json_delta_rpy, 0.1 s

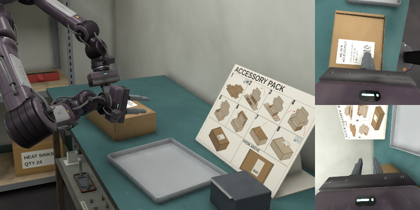R 523 -230 163, 98 -2 -21, -21 0 -98, 30. L 525 15 93, 0 -48 -88, -100 2 -1, 0. Base. Camera -169 -1370 660, 51 78 -35, 84 -54 1

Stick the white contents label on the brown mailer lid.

{"right": {"position": {"x": 0.5, "y": -0.2, "z": -0.3}}, "left": {"position": {"x": 0.6, "y": 3.0, "z": 15.8}, "rotation": {"roll": 0.1, "pitch": 0.0, "yaw": 0.2}, "grip": 0.36}}
